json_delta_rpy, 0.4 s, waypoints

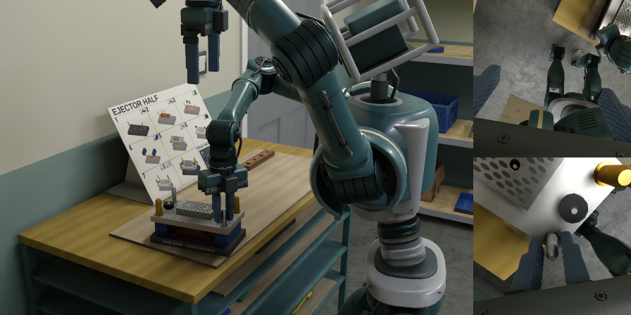R 368 53 108, 0 0 -100, -71 -70 0, 21. L 347 231 496, 0 0 -100, 0 -100 0, 110. Base. Camera -13 1266 713, 26 -91 -34, -96 -27 0

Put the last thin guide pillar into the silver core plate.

{"right": {"position": {"x": 0.0, "y": -0.1, "z": 6.3}, "rotation": {"roll": 0.0, "pitch": -0.1, "yaw": 0.0}, "grip": 0.22}, "left": {"position": {"x": 0.0, "y": 0.0, "z": -0.3}}}
